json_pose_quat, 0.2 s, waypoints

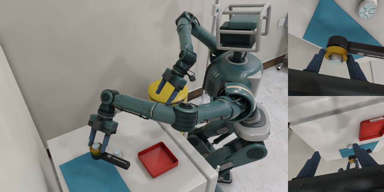R 348 200 169, 45 37 -81, -64 77 0, 80. L 581 479 107, 21 54 -82, -93 37 0, 53. Base. Camera 242 1095 892, 17 -76 -62, -98 -19 -3
{"right": {"position": [0.348, 0.200, 0.169], "rotation": [0.287, -0.324, 0.896, 0.102], "gripper": 0.080}, "left": {"position": [0.581, 0.479, 0.107], "rotation": [0.250, -0.535, 0.788, 0.171], "gripper": 0.053}, "base": [0.000, 0.000, 0.000]}

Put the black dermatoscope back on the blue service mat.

{"right": {"rotation": [0.287, -0.323, 0.896, 0.101]}, "left": {"position": [0.601, 0.520, 0.106], "rotation": [0.266, -0.441, 0.845, 0.143], "gripper": 0.042}}
